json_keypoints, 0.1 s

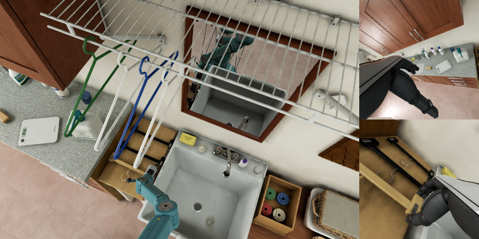R 464 -408 840, 5 4 -100, 71 -70 0, 54, tips 15 12 124, 21 80 125, 4 80 125. L 352 241 1743, 0 0 -100, -100 0 0, 96, tips 15 12 123, 21 -106 124, 4 -106 125. Camera 63 -412 2272, 43 -17 -89, -34 -94 2
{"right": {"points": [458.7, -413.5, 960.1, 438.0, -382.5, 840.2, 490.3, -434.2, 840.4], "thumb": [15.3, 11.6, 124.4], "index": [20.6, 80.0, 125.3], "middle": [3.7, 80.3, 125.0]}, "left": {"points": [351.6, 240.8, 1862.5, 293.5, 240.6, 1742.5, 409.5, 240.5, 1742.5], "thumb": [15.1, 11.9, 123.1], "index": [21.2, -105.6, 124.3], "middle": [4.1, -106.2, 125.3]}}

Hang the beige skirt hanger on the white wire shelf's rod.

{"right": {"points": [455.9, -420.8, 999.0, 438.2, -391.3, 880.3, 478.3, -433.9, 878.2], "thumb": [18.0, 49.1, 114.7], "index": [20.2, 55.3, 119.6], "middle": [4.1, 66.4, 121.5]}, "left": {"points": [351.5, 240.9, 1862.6, 293.5, 240.6, 1742.6, 409.5, 240.6, 1742.5]}}
